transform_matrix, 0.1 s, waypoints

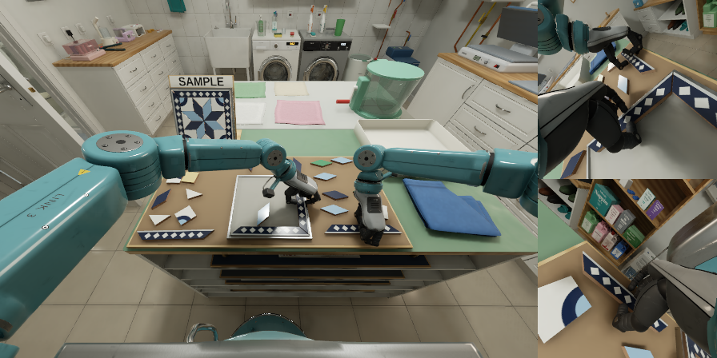R 380 -273 11, 0 0 -100, -100 1 0, 18, tips 17 24 107, 17 70 108, 6 44 74. L 470 -103 22, 0 1 -100, 0 100 1, 12, tips 18 -28 106, 18 -66 107, 6 -45 63. Base. Head 0 49. Camera 147 0 510, 66 0 -75, 0 -100 0
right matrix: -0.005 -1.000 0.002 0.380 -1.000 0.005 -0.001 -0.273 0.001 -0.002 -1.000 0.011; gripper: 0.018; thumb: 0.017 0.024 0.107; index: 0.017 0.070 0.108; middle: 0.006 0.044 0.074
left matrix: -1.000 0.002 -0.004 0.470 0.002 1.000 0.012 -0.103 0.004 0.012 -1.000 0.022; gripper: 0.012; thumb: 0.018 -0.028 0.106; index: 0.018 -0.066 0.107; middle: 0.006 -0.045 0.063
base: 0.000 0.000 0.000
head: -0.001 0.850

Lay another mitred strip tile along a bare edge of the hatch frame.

right matrix: 0.004 -1.000 0.003 0.380 -1.000 -0.004 -0.002 -0.273 0.002 -0.003 -1.000 0.012; thumb: 0.017 0.023 0.107
left matrix: -1.000 0.002 -0.004 0.471 0.002 1.000 0.012 -0.103 0.004 0.012 -1.000 0.023; gripper: 0.000; thumb: 0.018 -0.039 0.102; index: 0.020 -0.056 0.103; middle: 0.006 -0.044 0.064
head: -0.004 0.850
